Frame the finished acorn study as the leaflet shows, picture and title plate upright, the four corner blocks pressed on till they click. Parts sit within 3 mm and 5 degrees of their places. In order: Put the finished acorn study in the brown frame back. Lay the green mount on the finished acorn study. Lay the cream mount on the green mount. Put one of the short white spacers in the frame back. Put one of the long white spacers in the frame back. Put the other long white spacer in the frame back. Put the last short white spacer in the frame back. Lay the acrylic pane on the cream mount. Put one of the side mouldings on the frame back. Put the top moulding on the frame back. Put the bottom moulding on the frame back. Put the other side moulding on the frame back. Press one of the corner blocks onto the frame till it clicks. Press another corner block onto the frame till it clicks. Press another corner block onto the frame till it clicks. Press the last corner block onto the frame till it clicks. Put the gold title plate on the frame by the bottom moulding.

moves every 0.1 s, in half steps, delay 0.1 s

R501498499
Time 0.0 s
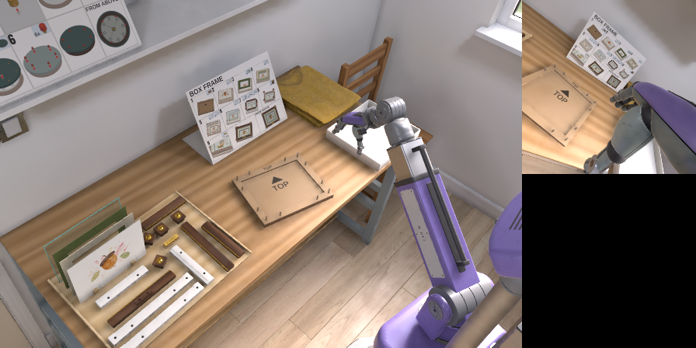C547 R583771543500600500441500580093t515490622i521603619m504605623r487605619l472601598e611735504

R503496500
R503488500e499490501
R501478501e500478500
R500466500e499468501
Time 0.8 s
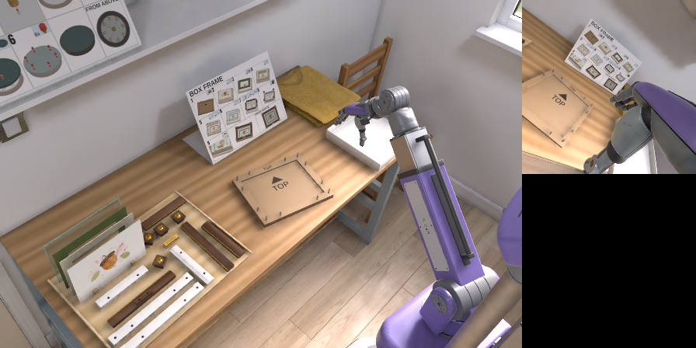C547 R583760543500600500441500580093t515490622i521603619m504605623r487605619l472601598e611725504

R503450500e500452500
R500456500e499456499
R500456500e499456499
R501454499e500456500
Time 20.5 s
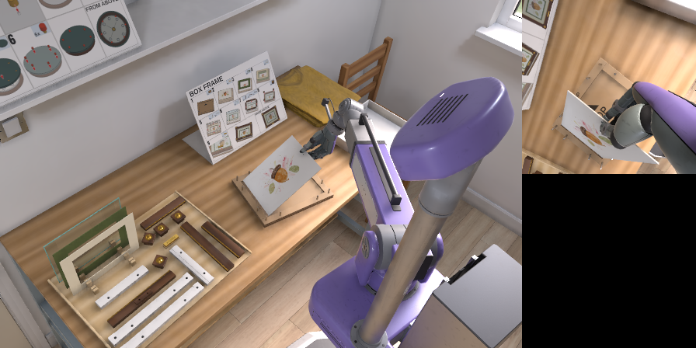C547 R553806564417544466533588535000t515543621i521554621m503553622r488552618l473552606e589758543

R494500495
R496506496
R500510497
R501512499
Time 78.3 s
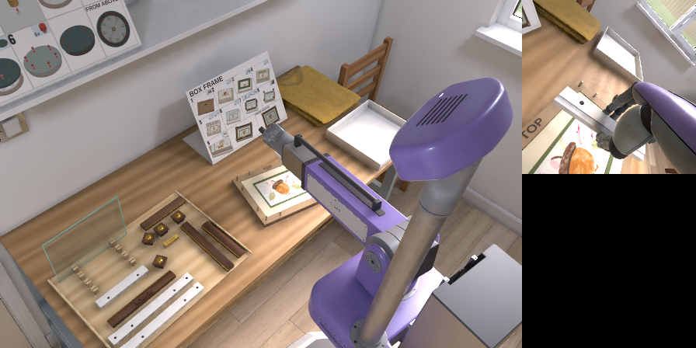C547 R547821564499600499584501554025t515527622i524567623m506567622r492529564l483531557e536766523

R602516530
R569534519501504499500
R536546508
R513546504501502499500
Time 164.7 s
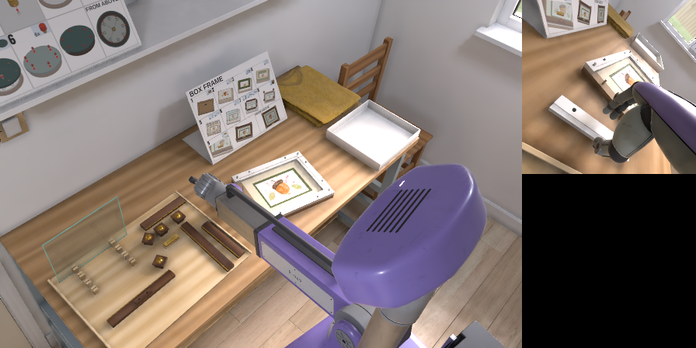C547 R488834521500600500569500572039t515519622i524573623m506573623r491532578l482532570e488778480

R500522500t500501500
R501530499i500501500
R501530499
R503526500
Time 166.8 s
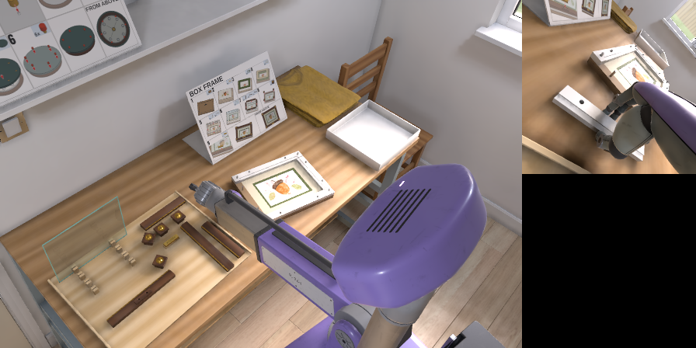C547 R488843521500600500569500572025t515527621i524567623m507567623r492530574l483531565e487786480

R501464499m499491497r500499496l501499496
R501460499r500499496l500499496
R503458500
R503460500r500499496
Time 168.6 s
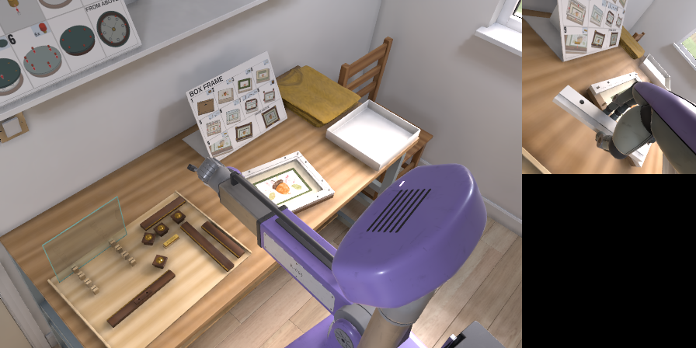C547 R486821530500600499550501587025t516527622i524567623m506567623r492529565l483531557e490767485

R479498554501438501500
R480498546501436501500
R481498539501438501500
R484496534501438501500
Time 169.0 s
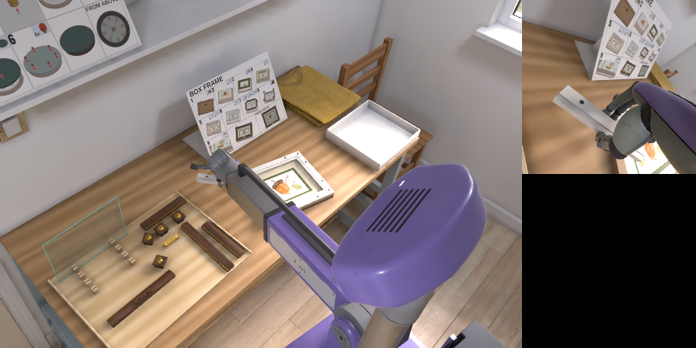C547 R481821541501600499508501600025t516527622i524567623m506567623r492529565l483531557e496767493

R485496526501438501500
R488498519500438503500
R491498513500438503500
R496498507500438503500
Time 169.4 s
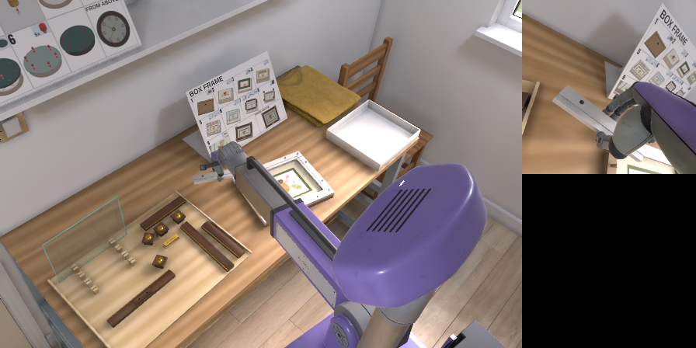C547 R477821547501600499466501594025t516527622i524567623m506567623r492529565l483531557e502767500

R501496501500438503500
R507498495500438503500
R512498489500436503500
R519498485499438501500
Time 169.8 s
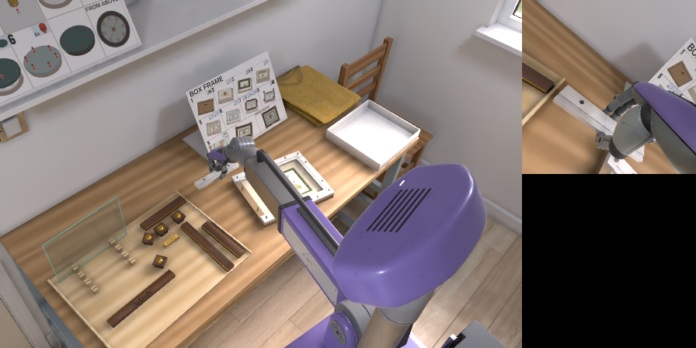C547 R477821548501600500429501571025t516527622i524567623m506567623r492529565l483531557e510767508

R526498483499438501500
R531498480499438501500
R540498476499436501500
R547498475499436501500
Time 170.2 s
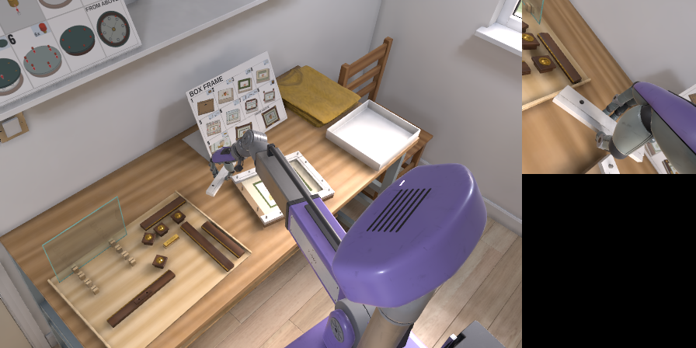C547 R481821545501600501406500534025t516527622i524567623m506567623r492529565l483531557e518768515

R555498474499438501500
R561498474497438500500
R568498475499438499500
R575502476499438499500
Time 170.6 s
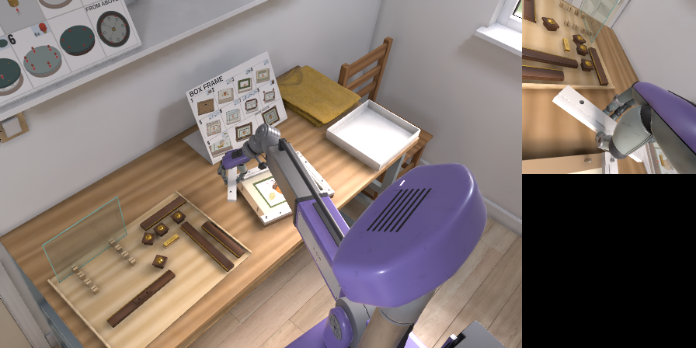C547 R491821540500600501400500491025t516527622i524567623m506567623r492529565l483531557e527768522

R577508477497442500500
R561526482497456500500
R539542489499472499500
R518546495499486499500
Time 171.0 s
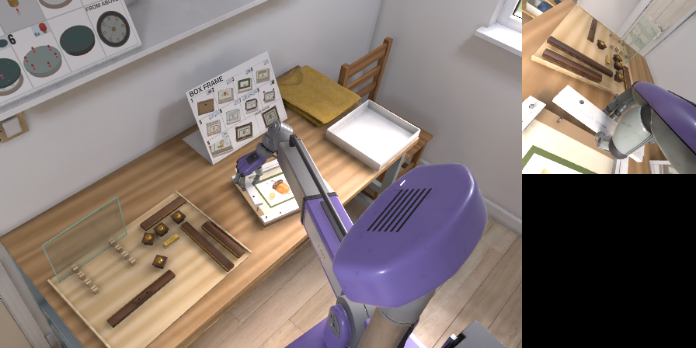C547 R505823536499600501411500455025t516527622i524567623m506567623r492529565l483531557e535770527

R508540497
R503522500
hold
hold
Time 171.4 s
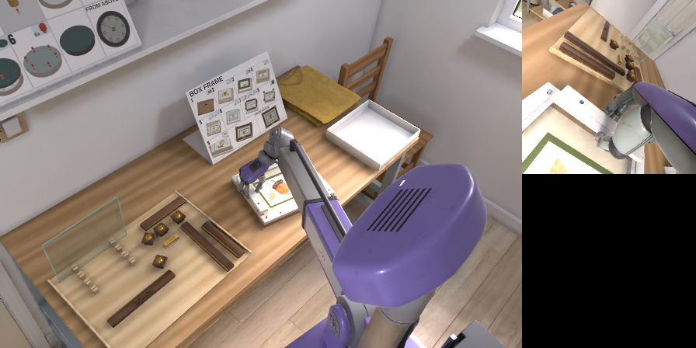C547 R508832535500600500414500449025t516527622i524567623m506567623r492529565l483531557e536777529

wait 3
R501500499499500501500
R500500497499498504500
R500504497
R501506499
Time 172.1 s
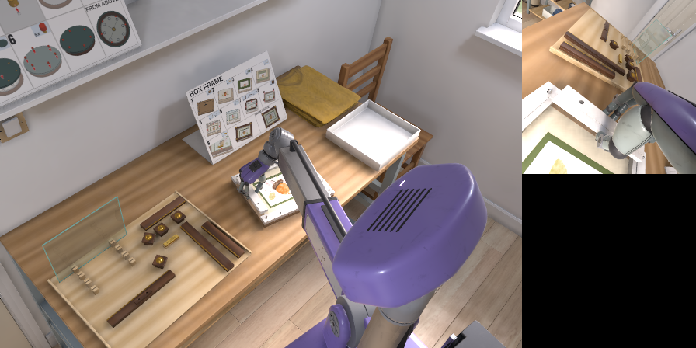C547 R508832535499600499414498449025t516527622i524567623m506567623r492529565l483531557e536777529

R501508499
R501508499
R501510499
R501510499
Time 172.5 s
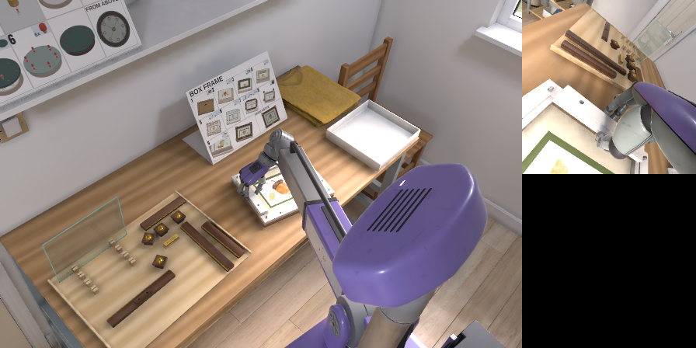C547 R508834535498600499414498448025t516527622i524567623m506567623r492529565l483531557e536779529

R501508499
R501508499
R501508499
R501510499
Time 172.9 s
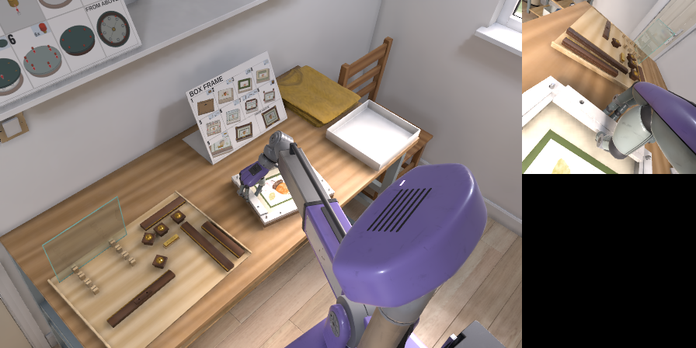C547 R508836535498600499414498448025t516527622i524567623m506567623r492529565l483531557e536781529

R501510499
R501508499
R501504499
hold
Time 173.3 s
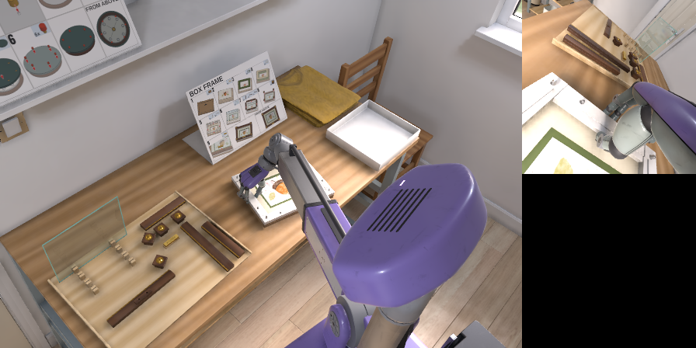C547 R508838535498600499414498448025t516527621i524567623m506567623r492529565l483531557e536783529

hold
R501498499
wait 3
Rt500510497i499494499m500495498
R501500499t500502500i500499500m500499500r500500499
Rt500499500i500501500m500501500r500500501l499500500
Rr499500500l499500500
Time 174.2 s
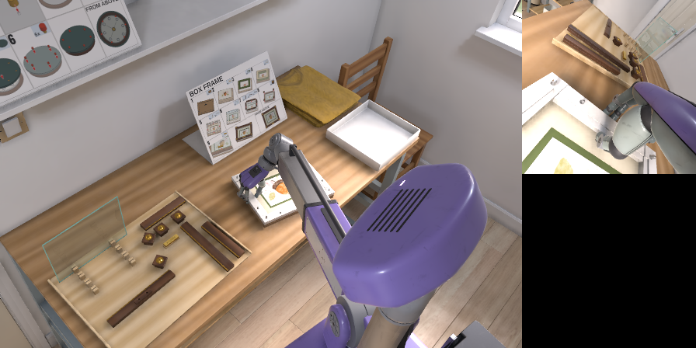C547 R508838535498600499414498448026t515526622i524568623m506568623r492529565l483531557e536783529

Rt500499500i500501500m500501500r500500499l501500500
Rt500499500i500501500m500501500r500500499l501500500
Rt500495500i500504500m500504500
Rt500493500i500505500m500506500r500500504l500499505
R500500500t500492501r500499506l500500509
Rt500493501r499502509l500499508
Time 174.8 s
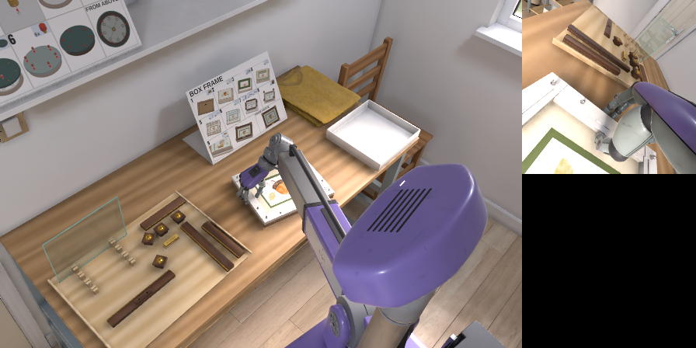C547 R508838535498600499414498448036t515522621i524573623m506573623r492529567l483531559e536783529

Rt500494501i500501500r499502506l500501508
R501500499r499501504
Rt499495501r500501503l500502504
R501498499r500501503l500501502
R503492500l500501502
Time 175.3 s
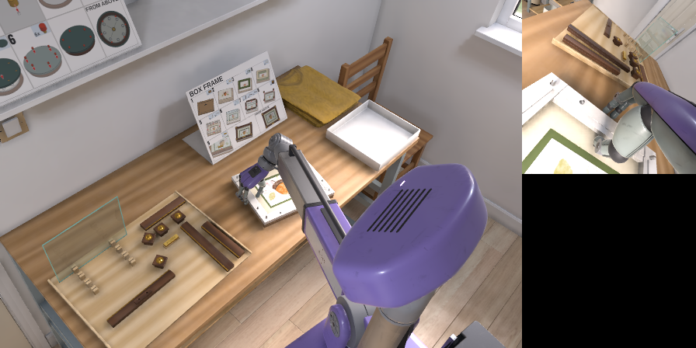C547 R507838535498600499414498448041t515519622i524574623m506575623r491530576l482531567e536783529

R503478500l500501502
R500458500t500502500
R500438497t500504500l500500502
R501432499
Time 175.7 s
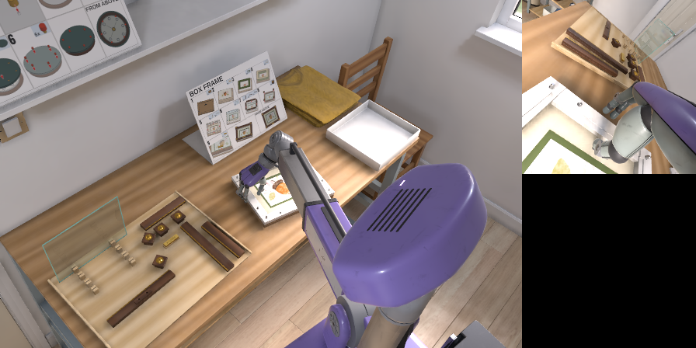C547 R508834535498600499414498449044t515516622i524574623m506575623r491531578l482532570e536780529

R501444499
R500460500
hold
hold
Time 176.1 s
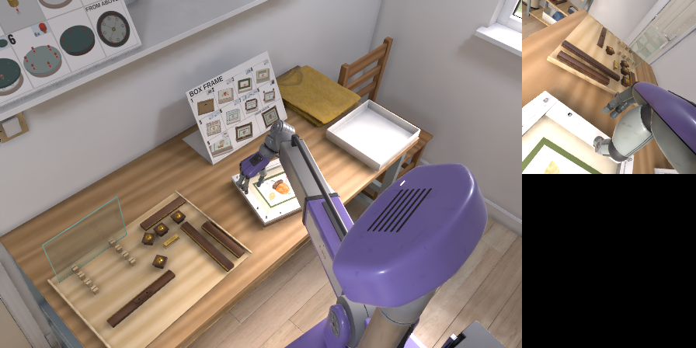C547 R507823535498600499414498448040t515519623i524574623m506575623r491531578l482532571e536770529

R501498499
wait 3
Ri500501500
Rt500495500i499507500m500503500r500500502
Rt500485501i499517499m500512501r498506519l500502509
Rt500477501i498524497m499522501r496533540l495518528
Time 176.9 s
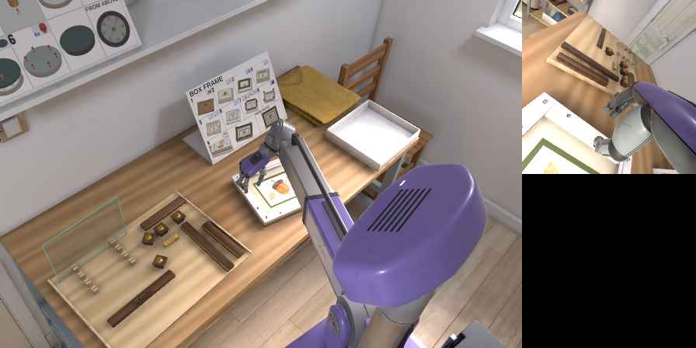C547 R507822535498600499414498448042t515519623i524576623m506576623r491531579l482532571e536769529

Rt500477499i498522496m498524500r496558540l491549533
Rt500483498m498519499r498565521l490560520
Rl494548503
Rr500522497l498527493
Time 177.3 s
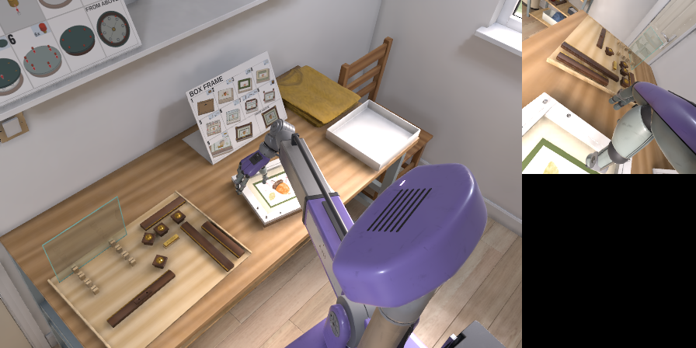C547 R507822535498600499414498448093t515494623i522602620m505601624r487583623l473573606e536769529

Rl500512495
R495500503500504503500t500504500i500498501m500497500r500499499l501499500
R472502513502514504500t500507500i500495502m500494500r500493499l501494503
R444504517499526510500t500510500i500492502m500491500r500490499
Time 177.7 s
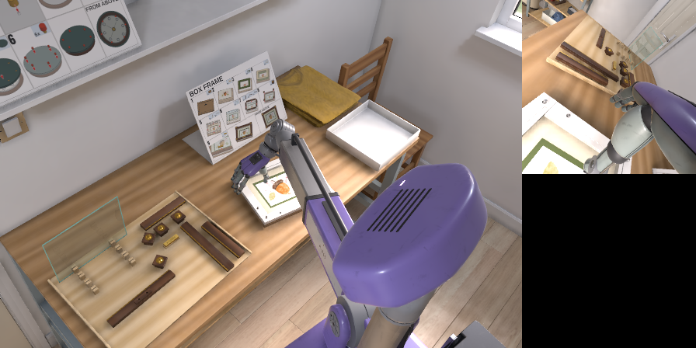C547 R507823535497600499414497449093t515491622i521603619m504605623r487604620l472599600e536770529

R414504506491536516500t500511500i500490503m500490500r500490499l500496502
R393502488477540520500t500511500i500490502m500489500r500490500l500495502
R380500463460538524500t500512500m500489500r500489500l500493503
R377498446448536526500t500510500i500493501m500489500r500489500l500491503
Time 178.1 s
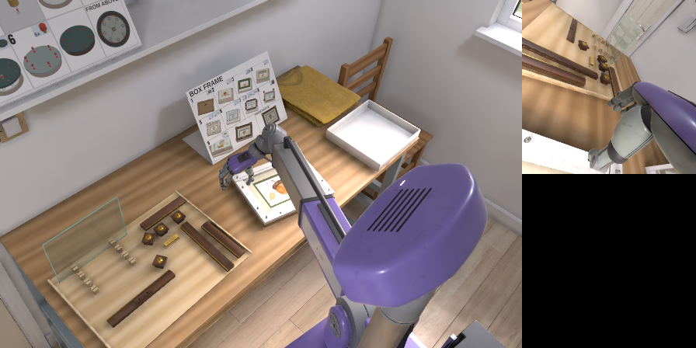C547 R491823537488599494406487470074t515503622i521592622m504593623r487592619l472592603e529773528

R379494440441532525500t500508500i500492501m500489500r500489500l500490503
R383494442436530523500t500506500i500490500m500489500r500489500l500490502
R389494450438528522500t500505500i500489500m500488500r500489500l501489502
R394494454436528521500t500505500i500491500m500488500r500489500l501489501
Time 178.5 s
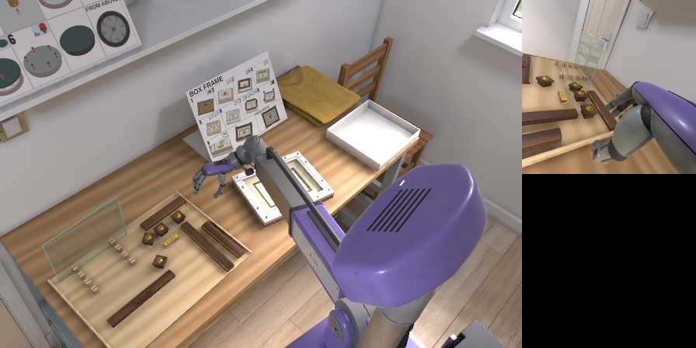C547 R466822524469587461406467502052t515514622i521582623m504579623r487578619l472580607e516784524

R397492456435526519500t500506500i500492500m500489500l500491501
R404490460436522518500t500507500i500491500m500494500r500495500l500495500
R412488464436518515500t500507500m500496500r500496500l500497500
R416486465436516515500t500509500i500493500l500499500
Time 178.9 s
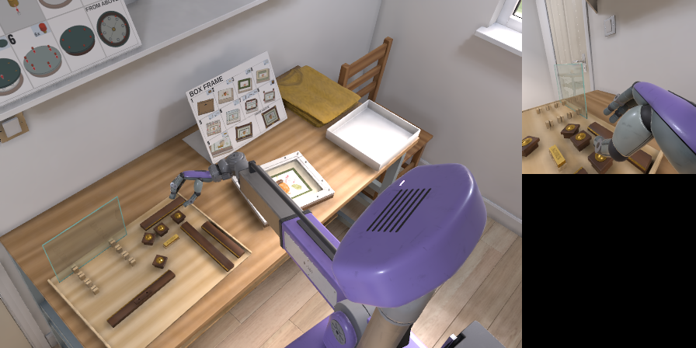C547 R444820515451558435413464534033t515521622i521571623m504566623r487567619l472569608e503796519

R420484466434512514500t500505500l500498500
R423484472437512511500t500505500l500499500
R421488480441516506500t500503499i500497499m500499499
R423496485449520503500t500503500i499500500m500500499
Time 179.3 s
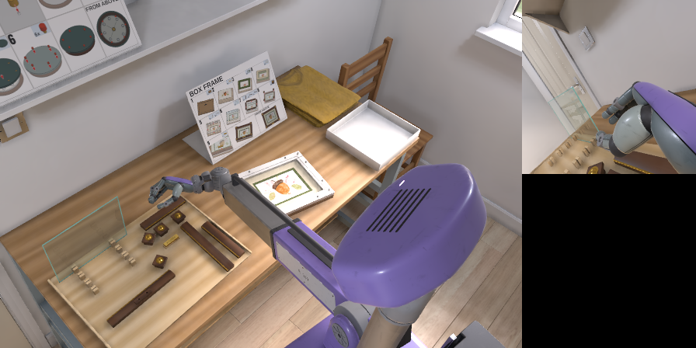C547 R427816508441521422419478555021t515528622i521564623m504564623r487564619l472567608e491806513

R431506476465516501500
R444512466480510501500i500501500m500501500
R460514464
R474510472
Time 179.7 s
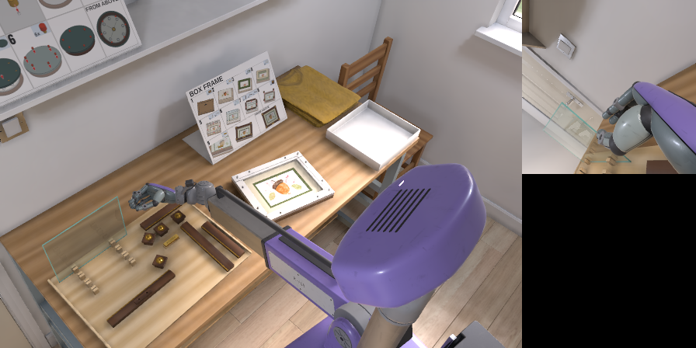C547 R412816503434500425425493566018t515531622i521564623m504564622r487564619l472567608e480812504

hold
R500498494
hold
hold
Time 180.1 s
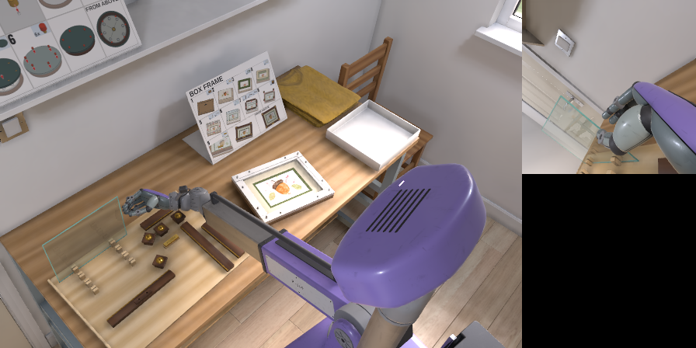C547 R408818500433500426426494567018t515531622i521564623m504564622r487564619l472567608e477814500

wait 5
R494496492
R486496482
R483496477
R483496477
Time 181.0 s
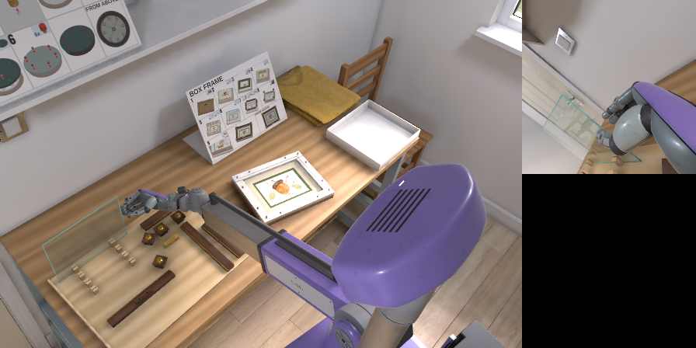C547 R407818498433500426426494567018t515531622i521564623m504564622r487564619l472567608e475814499

R482496478
R482498478
R485498481
R488496484
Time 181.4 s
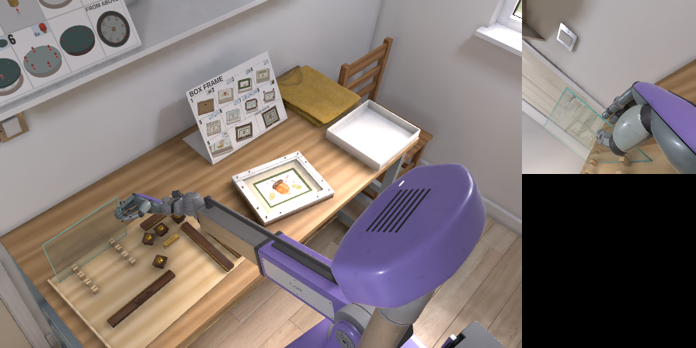C547 R403818494433500426426494567018t515531622i521564623m504564622r487564619l472567608e472813495

hold
hold
R501498499
hold
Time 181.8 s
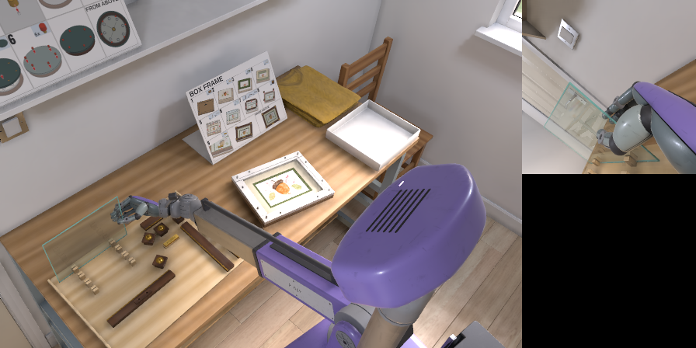C547 R401818492433500426426494567018t515531622i521564623m504564622r487564619l472567608e470813493

hold
Rt500504500i500499500m500498500r500497500l500494500
Rt500505500i500497500m500496501r500495500l500493500
Rt500505500l500492500
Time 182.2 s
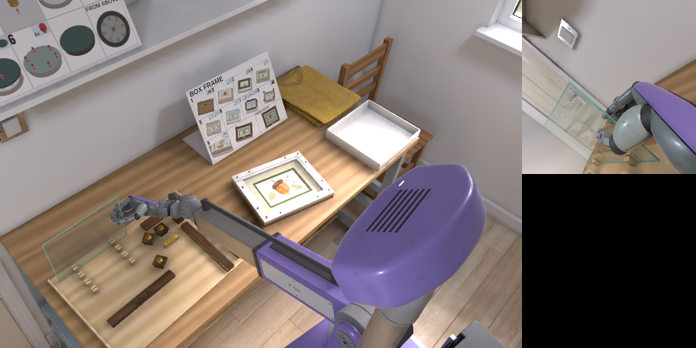C547 R401818492433500426426494567016t515533622i521563623m504563623r487563619l472564608e470813493

Rt500505500i500497500m500495500r500495500l500492499
Rt500504500i500497500m500494500r500495500l500494499
Rt500505500i500495499m500494500r500495500
Rt499505500i500495499m500495500r500495500
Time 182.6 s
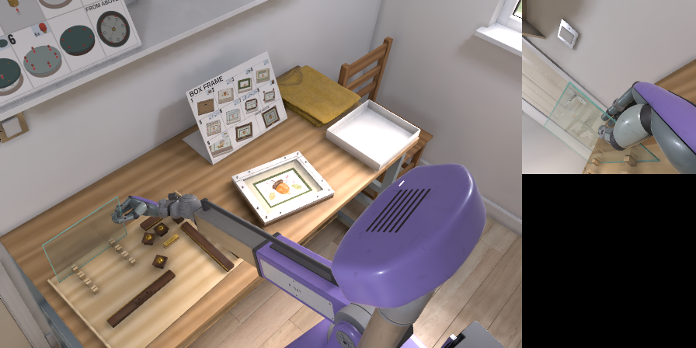C547 R401818492433500426426494567005t516539622i521560622m504557623r487556619l472555607e470813493

Rt499505500i500495499m500495500r500496500
R503498500501500501500t500500499i500495499m500499500
R504498498503500503500t501508496i500497499m500497498r500496500l500498500
R504498498504500504500t503523488i499491497m500493496
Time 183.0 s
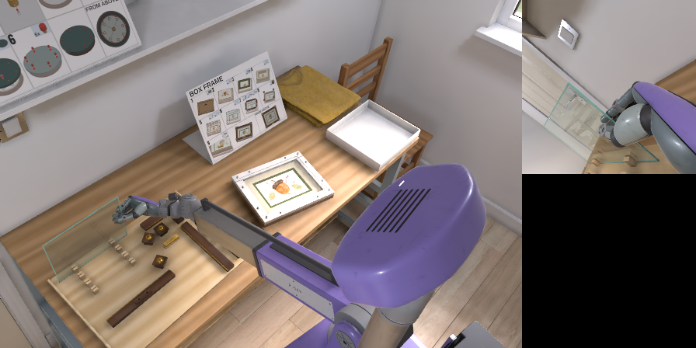C547 R401818492433500426426493567000t515540623i521555621m504554624r487553620l472554607e470813493

R503496500506500505500t505535479i499484493m501490494r501495498l500498500
R503496500506500508500t505536477i499482492m501489494r501493497
R504496498506500508500t505536477i497480491m501488494l500499500
R501490496507500504500r501495498l500498500
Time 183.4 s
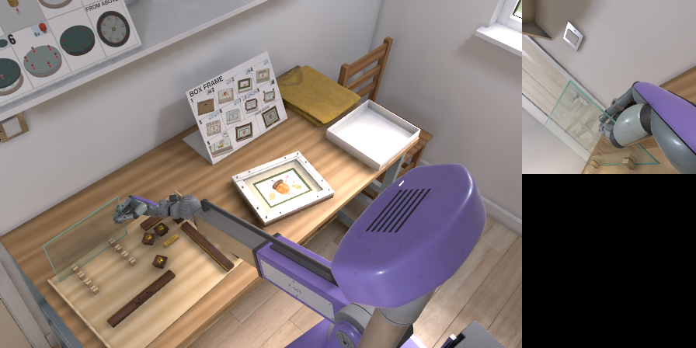C547 R401818492433500426427487567000t516543621i522555621m505553622r487550620l472552607e470815493

R498478493510500495500t505535478r502494498
R494462489512500489500i499479491m499487494
R489452485515500486500
R485442481519500482500
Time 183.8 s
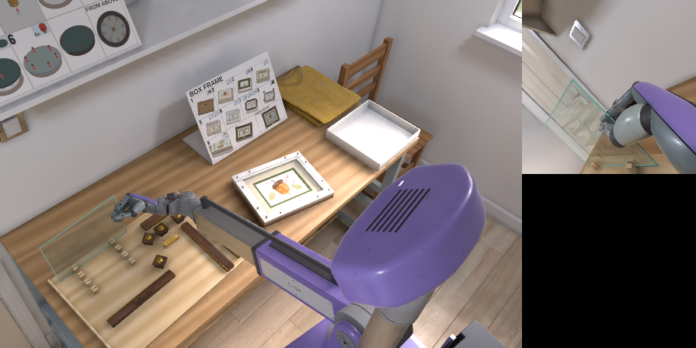C547 R400813490433508426426485566000t517543622i521554621m508553623r488550620l472550606e470810492

R480432474523500477500
R474426469527500476500
R470424465528500474500
R467420459530500473500
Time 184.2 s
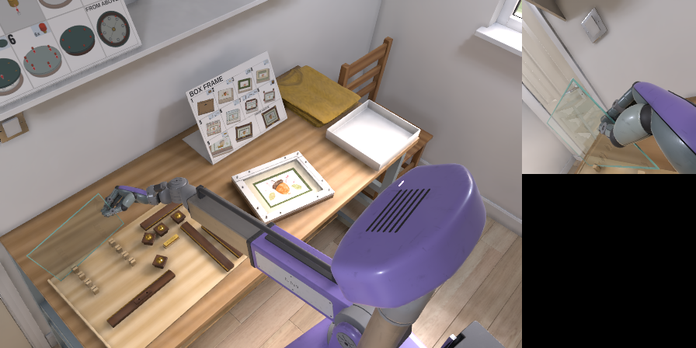C547 R395801485436531429424486563000t517543622i521554621m508552623r488549620l472550606e466790487

R465416458528500474500
R473406468524500479500
R488394484516500485500
R516396515
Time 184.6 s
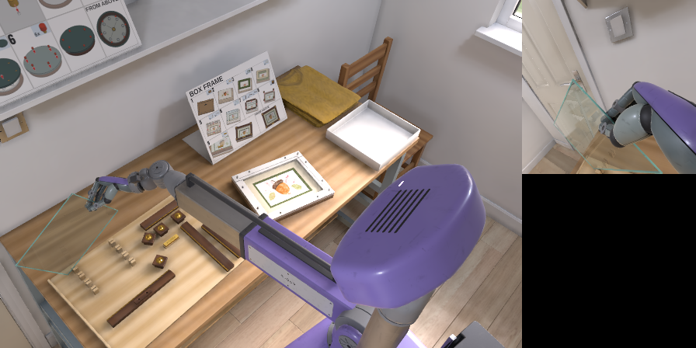C547 R388785478443554437421487560000t517542622i521554621m508551623r488547619l472550606e459765478

R545410543501500499500
R563426564500500500500
R571436574
R572450578499502499500
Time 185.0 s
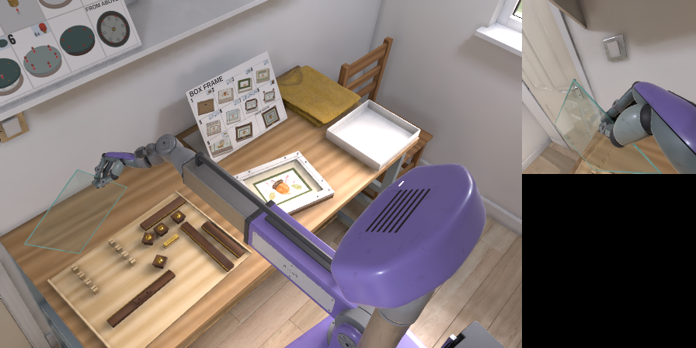C547 R397768487444556439421488560000t517542622i521554621m508551623r489547619l472550606e464747483

R576466583494508495500t503536477i499480491m497488493r500498499
R577484588488512489500
R577498588485516484500
R580506587483520483500m500491495
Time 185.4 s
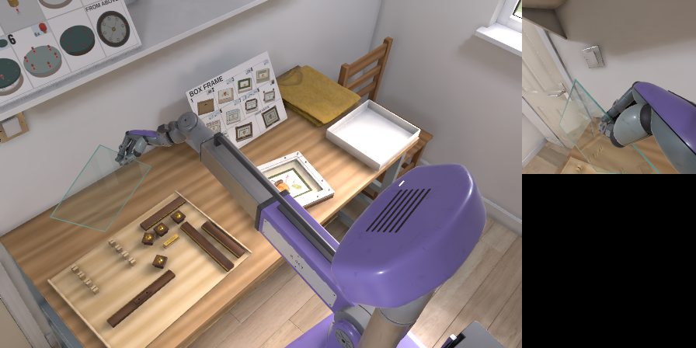C547 R412762505444556439425496566000t516543622i520555621m504551622r488546618l472550606e476740497

R583510584483522483500
R584512580482520481500
R587512577481520483500
R591512576481520483500i499478490
